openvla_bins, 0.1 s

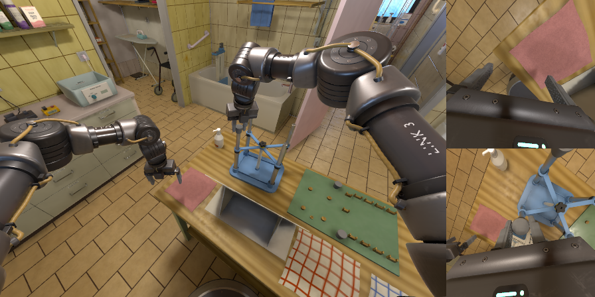R 66 -86 691, -3 56 83, 99 -11 11, 33. L -252 145 736, 0 71 70, 100 -3 3, 110. Base. Camera 729, 0 -71 -70

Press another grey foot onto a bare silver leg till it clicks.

128 128 129 128 128 128 62 128 128 128 128 128 128 255 128 128 128
